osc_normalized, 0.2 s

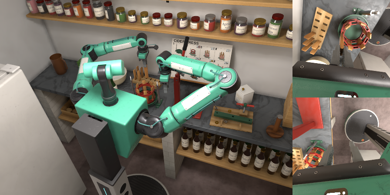R 380 -145 360, -1 0 -100, -95 -31 1, 42. L 614 148 297, 4 2 -100, -96 -28 -4, 8. Base. Camera -611 -712 1341, 60 44 -67, 50 -86 -11

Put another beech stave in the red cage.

[0.000, 0.002, 0.000, 0.000, 0.000, 0.000, 0.25, -0.005, -0.021, -0.125, -0.023, 0.042, -0.215, 1.00, 0.000, 0.000, 0.000]
